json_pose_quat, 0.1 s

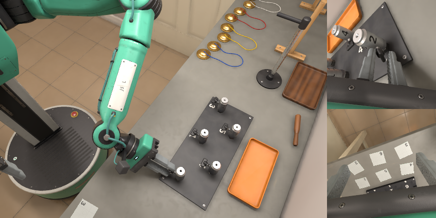R 551 -77 240, 0 0 -100, 0 100 0, 110. L 723 242 40, 79 33 -52, -23 -63 -74, 20. Camera 845 105 694, -36 36 -86, 72 70 -1
{"right": {"position": [0.551, -0.077, 0.240], "rotation": [0.001, 0.000, -1.000, 0.001], "gripper": 0.110}, "left": {"position": [0.723, 0.242, 0.040], "rotation": [0.324, -0.827, 0.281, -0.365], "gripper": 0.020}}

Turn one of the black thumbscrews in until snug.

{"left": {"position": [0.724, 0.242, 0.039], "rotation": [0.329, -0.821, 0.296, -0.362], "gripper": 0.017}}
